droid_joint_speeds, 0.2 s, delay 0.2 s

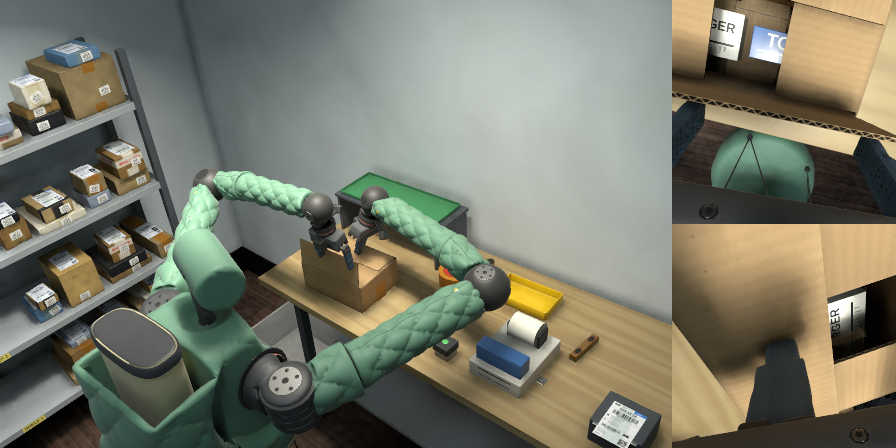R joints 100 27 -90 103 -67 77 -13, 697 81 122, -16 31 -94, -98 1 17, 0. L joints 105 38 -82 129 99 -96 91, 559 50 186, 17 0 -98, -1 -100 0, 110. Torso joints 464. Base. Camera -503 -1059 1305, 59 60 -54, 65 -75 -12

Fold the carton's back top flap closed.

[0.00, 0.00, 0.00, 0.00, 0.00, 0.00, 0.00, 1.00, -0.12, 0.02, -0.21, 0.14, -0.85, 0.13, 0.10, 0.00, 0.000, 0.000, 0.000, 0.00]
